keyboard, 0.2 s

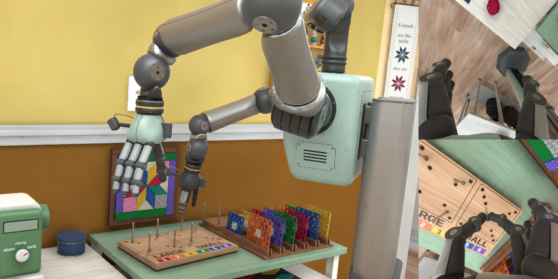R -56 508 1769, -15 98 13, 20 -10 98, 1, tips 0 -12 144, 23 77 145, 0 7 146, -23 78 145. L -118 253 1070, 0 100 0, 41 0 91, 126, tips 0 76 145, 23 -74 147, 0 -74 147, -23 -74 147. Base. Camera 635, 1 14 99, 100 -8 0

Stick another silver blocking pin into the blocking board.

R> f4 x1
